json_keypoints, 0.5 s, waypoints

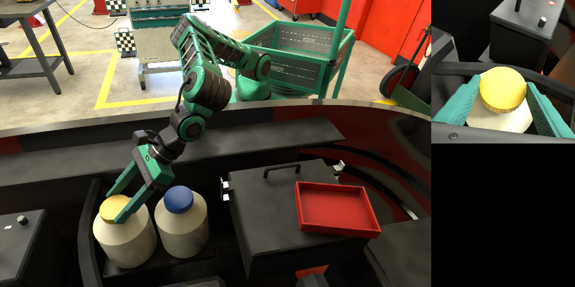R 1117 -3 948, 69 -33 -64, -43 -90 1, 73. Camera 1272 414 1469, -61 -44 -66, -57 82 -2
{"arm": {"points": [1033.8, 37.6, 1024.4, 1136.9, 39.2, 947.5, 1097.0, -44.3, 947.9]}}

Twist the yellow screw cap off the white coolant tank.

{"arm": {"points": [1025.0, -7.6, 1025.1, 1115.6, 33.9, 947.8, 1117.8, -44.1, 947.8]}}
